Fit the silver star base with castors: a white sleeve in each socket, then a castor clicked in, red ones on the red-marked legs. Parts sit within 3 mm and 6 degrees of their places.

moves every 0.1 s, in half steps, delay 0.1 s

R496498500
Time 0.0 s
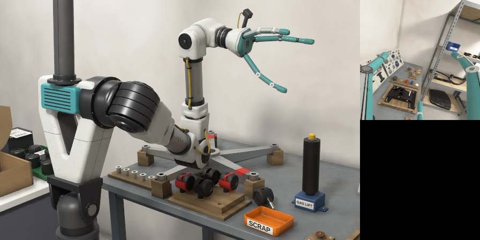C516 R576552596577516439437525427175t500404700i583548700m417548700e505631635

R496496500
R492490503500500498500
R485480507500500494500
R475466512499502490500e512490501
R465454519499502486500e518486501
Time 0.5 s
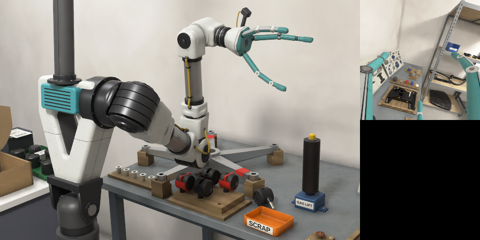C516 R575550597578515439437526426175t500404700i583548700m417548700e505630635

R456440524499502484500e524480502
R442430529498504480500e526474504
R428422530498504474500e529470506
R414416533498506470500e533468505
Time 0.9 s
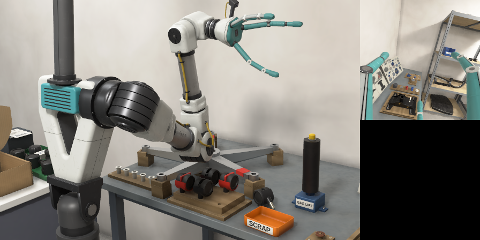C516 R567540601578506437439531427175t500404700i583548700m417548700e508627636

R401414536497508466500e535462505
R387412537499510462500e537456505
R370418536501512458500e538454503
R358426535500512454500e542450501
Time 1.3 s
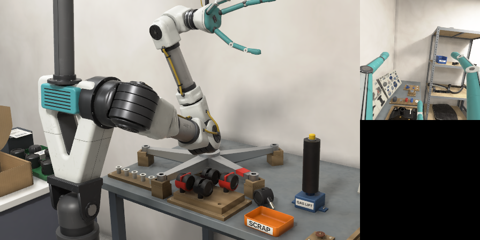C516 R550524607575490434444543429175t500404700i583548700m417548700e514620637

R348436534502514450500e544448499
R340452533504516446500e546446496
R334468531506516443500e546444494
R332488531505516439500e547442490
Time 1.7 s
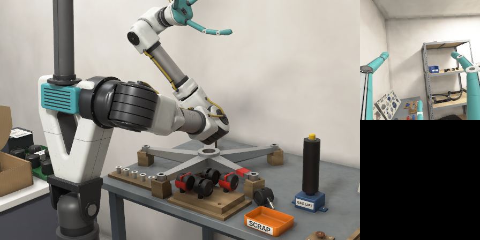C516 R523512612563470429454559434175t500404700i583548700m417548700e520611638

R334508529507518437500e547440488
R340528527509518435500e549438484
R348542526509522431500e554430478
R357552523510530425500e564416467
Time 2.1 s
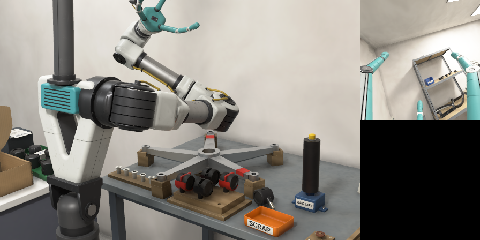C516 R494513617542453422473576440175t500404700i583548700m417548700e527601637

R370560526512542419500e576400452
R388568533513552413500e583384435
R413578541515560411500e584378419
R442588549515562413500e577378408
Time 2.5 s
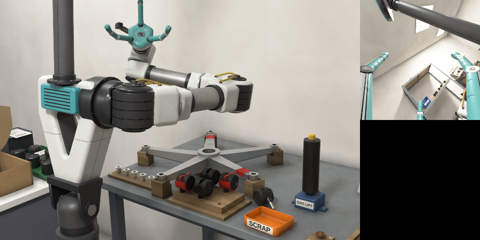C516 R470523621498448415500585448175t500404700i583548700m417548700e539585631

R472594552516562419500e565388405
R500596554514560425500e553398406
R524592552513556431500e545410404
R544584549509550437500e537424405
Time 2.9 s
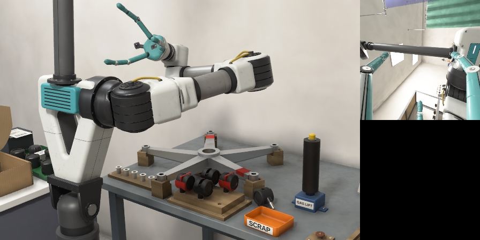C516 R462541631447468421523584450175t500404700i583548700m417548700e551565615

R555574542508546445500e527432414
R561564533506540451500e522444422
R560554525505534459500e517456430
R556544520503528466500e511464441
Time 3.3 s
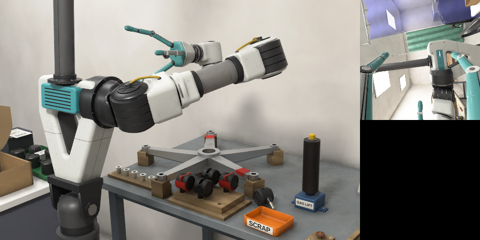C516 R470556639421492439535576445175t500404700i583548700m417548700e556553600

R547534514502524474500e508478453
R535522509500518480500e505484465
R520512504501510488500e504492478
R508506501e501494490
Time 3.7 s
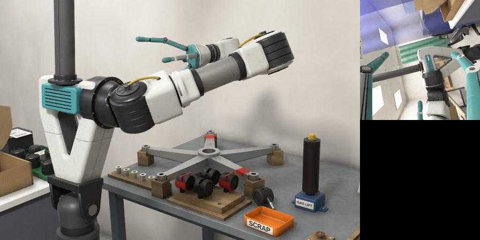C516 R478563642413504450538571441175t500404700i583548700m417548700e558548591

Re500498498
hold
hold
hold
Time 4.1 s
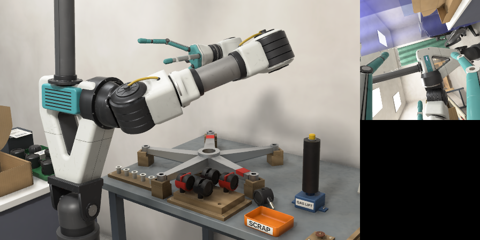C516 R479563643413506451538571441175t500404700i583548700m417548700e558547590

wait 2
R494496498
hold
R494496500
hold
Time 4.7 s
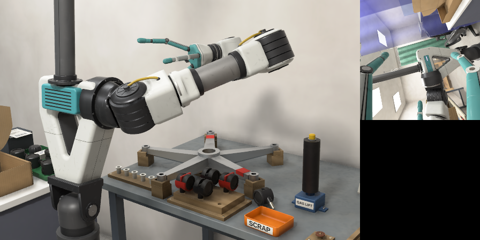C516 R479563642413506451538571441175t500404700i583548700m417548700e558547590

R496498500
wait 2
R496504504505506486500t500505500i495497500m505497500e507510487
R495510510512512473500t500511500i490495500m509495500
R495514514515518463500t500512500i490494500m510494500
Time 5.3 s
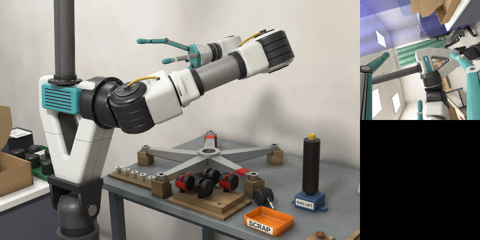C516 R478564643413510452540570441172t500407700i580546700m420546700e558547589

R495516516517520459500t500511500i491495500m509495500
R495516518517520459500t500511500i490494500m510495500
R493518519519518458500t500511500i491494500m509495500
R493518517519518458500t500511500i491494500m509494500
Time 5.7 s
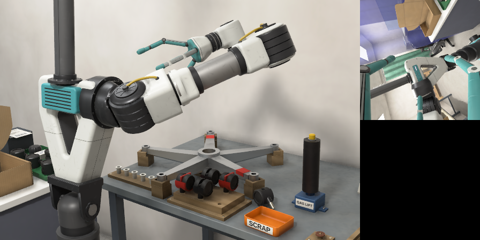C516 R478568646413531462548566443145t500421700i568539700m432540700e558542584

R491518517519518458500t500511500i490495500m509494500
R491518515517518459500t500511500i490495500m510494500
R491518517517518459500t500511500i490495500m510495500e483454467
R491518517517518459500t500511500i490494500m510495500
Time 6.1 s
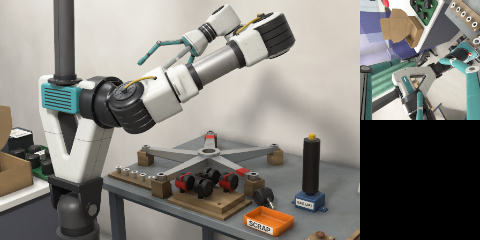C516 R478574650422558478559558444112t500438700i554531700m445531700e556536580

R489518517519518458500t500501500i499499500m501499500
R489520515519518458500t500511499i486492499m514492499
R489520515519520458500t500502500i498499500m502499500
R489520515517520459500t500504500i497498500m504498500e472450474
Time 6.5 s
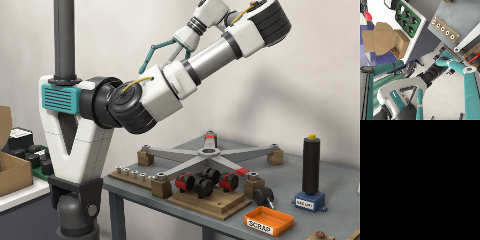C516 R478579654436577492566549443087t500449699i543525699m457525699e552527575

R489520517517518459500m498501500
R487522517517518459500e473460488
R487522517519518458500e475466492
R487524517519518458500e474466496
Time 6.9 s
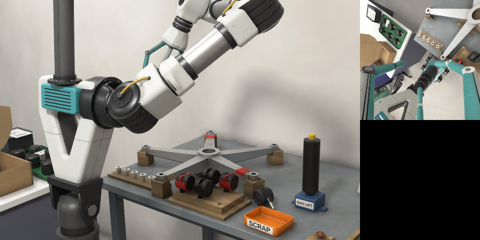C516 R478584658457590507570538440088t500449700i544525700m456525699e547518572

R487522515519518458500e472464504
R485524515517518459500e467462513
R485524517517518461500e466464521
R487526517517518461500e458460527
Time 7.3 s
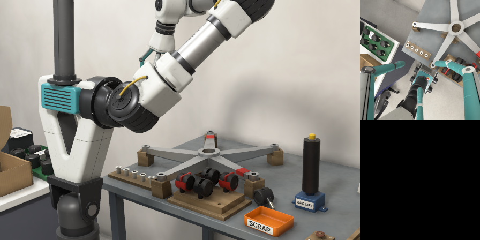C516 R478589662481596520571527435088t500449700i544525700m456525699e542512573

R485526519519518458500e455462538
R485526517519518458500e452464550
R485528517517518459500e440462557
R487528519517518459500e433462565
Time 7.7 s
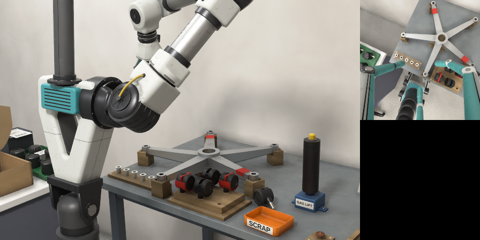C516 R477594666507595531569518430088t500449700i544525700m456525699e533505580

R485530519517518459500e419460571
R485528519519518458500e414470581
R485530519519518458500e404474586
R487530519519518458500e403486596
